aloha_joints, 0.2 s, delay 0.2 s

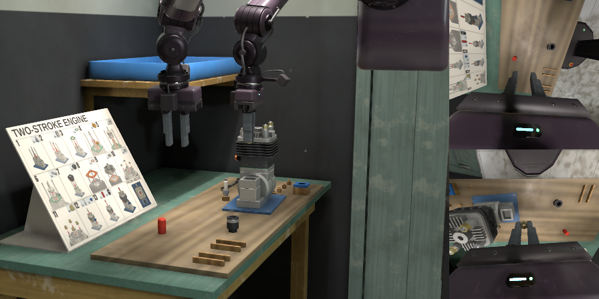R joints 107 23 -126 109 -57 5 -11, 423 -94 215, 0 0 -100, -7 100 0, 12. L joints 102 28 -120 90 -60 13 -114, 522 119 233, 0 -11 -99, -100 -5 0, 26. Torso joints 859. Base. Camera -92 1473 475, 34 -92 -17, -94 -35 0
[1.785, 0.490, -2.093, 1.575, -1.045, 0.229, -1.991, 0.24, 1.872, 0.401, -2.207, 1.906, -0.996, 0.093, -0.194, 0.11, 0.859, 0.000, 0.000, 0.000]

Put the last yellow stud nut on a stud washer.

[1.782, 0.488, -2.095, 1.572, -1.043, 0.228, -1.992, 0.24, 1.991, 0.639, -2.215, 1.902, -1.101, 0.185, -0.830, 0.00, 0.860, 0.000, 0.000, 0.000]
